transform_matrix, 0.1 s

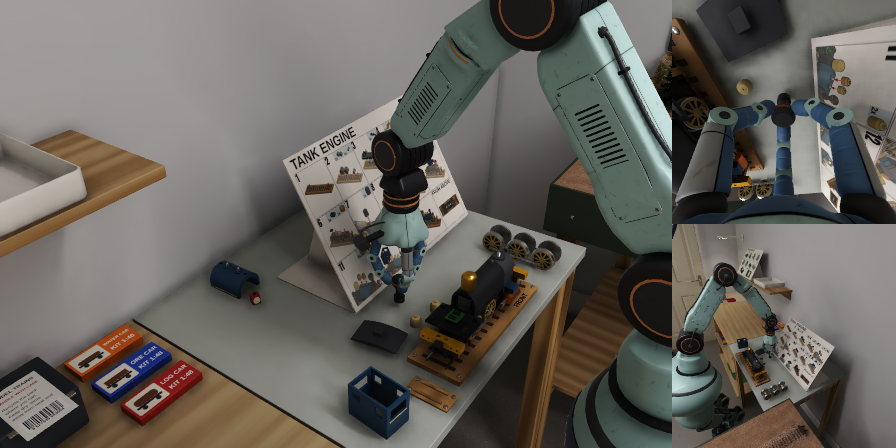R 349 -211 60, 0 1 -100, 43 -90 -1, 23, tips 0 -20 146, 16 9 146, -17 9 146. Base. Camera 191 708 744, 24 -82 -52, -96 -26 -3
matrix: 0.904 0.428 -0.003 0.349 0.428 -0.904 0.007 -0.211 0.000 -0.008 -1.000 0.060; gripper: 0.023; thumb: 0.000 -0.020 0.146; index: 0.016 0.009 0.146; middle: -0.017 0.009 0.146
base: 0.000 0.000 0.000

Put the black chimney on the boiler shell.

matrix: 0.787 0.618 -0.002 0.341 0.618 -0.787 0.003 -0.214 0.001 -0.004 -1.000 0.077; gripper: 0.008; thumb: 0.000 -0.010 0.142; index: 0.003 0.002 0.139; middle: -0.003 0.002 0.139
